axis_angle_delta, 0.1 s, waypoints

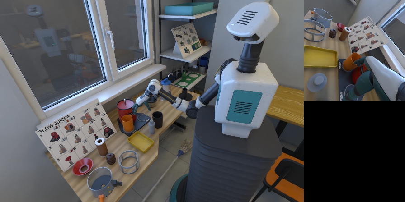R 547 -158 162, 1 0 -100, 81 58 1, 96, tips 15 -12 123, 24 105 124, 7 106 126, -10 40 66, -21 39 59. Base. Camera 146 667 884, 30 -77 -57, -94 -33 -5

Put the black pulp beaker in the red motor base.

position: -7.3 -3.7 -0.6; rotation: 0.02 0.06 -1.00 13.5; thumb: 0.0 0.1 0.1; index: -0.1 0.0 0.0; middle: 0.0 0.0 0.0; ring: 0.0 0.0 -0.1; little: 0.0 0.0 -0.1
base: 0.0 0.0 0.1
